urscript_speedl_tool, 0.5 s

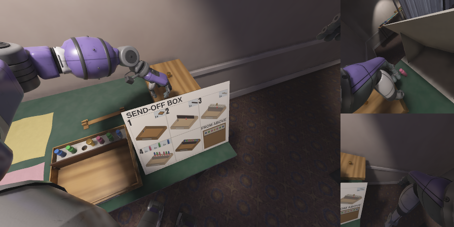R 325 137 251, 0 100 1, 31 -1 95, 96, tips 15 -12 123, 21 106 124, 4 106 125, -13 107 122. L -47 457 425, 0 100 0, -99 0 -14, 31, tips 15 -24 125, 24 -70 125, 7 -70 126, -10 -40 66. Base. Head 18 55. Camera 1392, 0 82 57, 100 0 0

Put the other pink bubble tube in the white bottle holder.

speedl(in_tool([0.000, 0.000, 0.000, 0.00, 0.00, 0.00]), a=5) # right
rq_move(0) # right
set_thumb([0.000, 0.000, 0.000]) # right
set_index([0.000, 0.000, 0.000]) # right
set_middle([0.000, 0.000, 0.000]) # right
set_ring([0.000, 0.000, 0.000]) # right
speedl(in_tool([0.010, -0.151, 0.035, 0.00, 0.00, 0.00]), a=5) # left
rq_move(168) # left
set_thumb([0.000, 0.000, 0.000]) # left
set_index([0.000, 0.000, 0.000]) # left
set_middle([0.000, 0.000, 0.000]) # left
set_ring([0.000, 0.000, 0.000]) # left
set_base([0.000, 0.000, 0.000])
set_head([0.00, 0.00])
